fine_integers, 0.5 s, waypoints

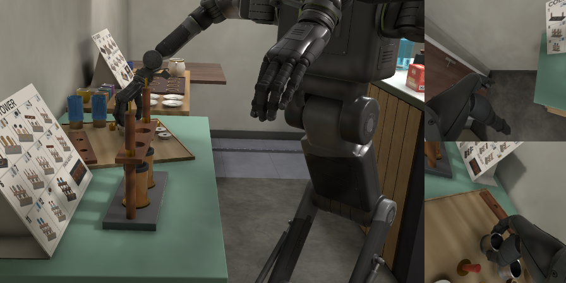R 214 -614 78, 0 0 -100, 100 -7 0, 35, tips 15 21 124, 24 70 125, 6 71 125, -10 40 61, -21 40 55. L 510 199 345, 0 0 -100, -100 0 0, 96, tips 15 12 123, 21 -106 124, 4 -106 125, -13 -107 122, -28 -104 102. Base. Camera 1139 632 528, -70 -65 -31, -69 72 4
21363,-61353,7808,22923,21478,41,3485,1505,2061,12415,2371,7015,12517,647,7078,12500,-976,4028,6078,-2091,4029,5501,51002,19851,34495,-22213,22196,-15,9600,1507,1198,12309,2108,-10566,12423,399,-10620,12530,-1253,-10689,12155,-2813,-10438,10221,0,0,0

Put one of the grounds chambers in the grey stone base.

25669,-58621,12808,23879,20401,-10,2013,1704,4181,11904,2209,5853,12226,621,6037,12188,-974,4076,5734,-2121,4115,5205,51078,19876,34453,-22229,22208,55,9600,1507,1198,12309,2108,-10566,12423,399,-10620,12529,-1253,-10689,12155,-2813,-10438,10221,-5,1,-3
